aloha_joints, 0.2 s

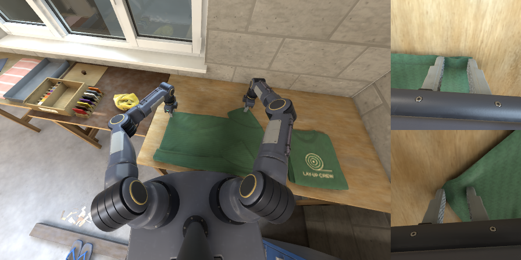R joints 27 84 29 29 -52 67 -82, 647 -386 775, 0 0 -100, -97 23 0, 31. L joints 23 100 74 51 -106 82 111, 627 133 775, 0 0 -100, 97 -22 0, 33. Torso joints 588. Base. Head -2 61. Camera 39 -3 1583, 48 -2 -88, -4 -100 0
[0.399, 1.739, 1.296, 0.899, -1.842, 1.436, 1.931, 0.30, 0.479, 1.466, 0.511, 0.508, -0.911, 1.177, -1.429, 0.28, 0.588, 0.000, 0.000, 0.000, -0.042, 1.064]

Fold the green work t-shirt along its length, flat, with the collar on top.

[0.399, 1.741, 1.294, 0.894, -1.842, 1.434, 1.928, 0.28, 0.480, 1.468, 0.510, 0.510, -0.911, 1.175, -1.428, 0.25, 0.587, 0.000, 0.000, 0.000, -0.044, 1.063]
